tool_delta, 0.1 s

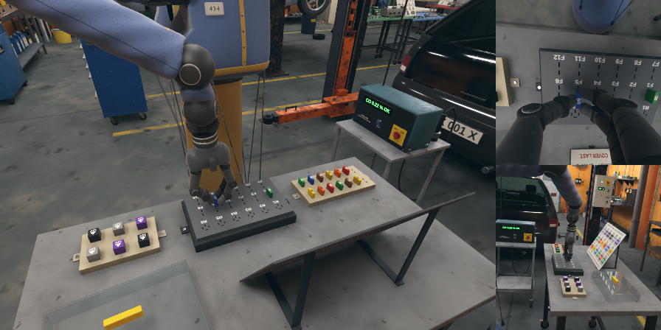R -89 526 602, 6 100 2, 93 -6 37, 2, tips 0 -13 176, 15 12 177, -15 12 178. Base. Camera 620, 0 57 82, 100 0 0

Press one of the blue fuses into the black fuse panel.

R501500503500500502498t500528485i500479490m500476488 B500500500
